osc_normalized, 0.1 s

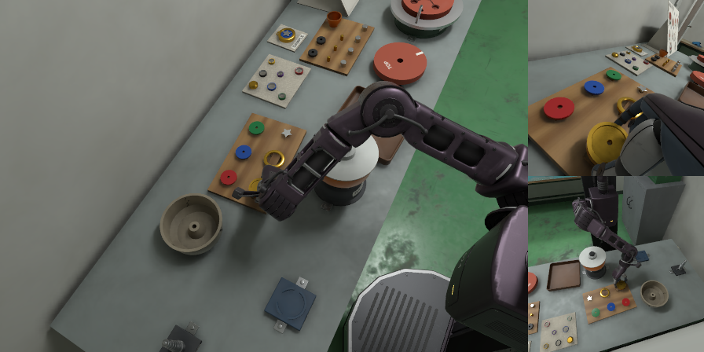R 582 -34 47, 35 9 -93, 26 -97 0, 34, tips 13 7 105, 13 70 106, 5 37 55, -8 33 50, -18 33 45. Base. Camera 297 310 901, 30 -38 -87, -87 -48 -9

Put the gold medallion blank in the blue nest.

[-0.026, 0.020, 0.007, 0.003, -0.003, 0.113, 0.52, 0.000, 0.000, 0.000, 0.000, 0.000, 0.000, 0.000, 0.000, 0.000, 0.000, 0.000, 0.000, 0.000, 0.000, 0.000, 0.000, 0.000, 0.000]
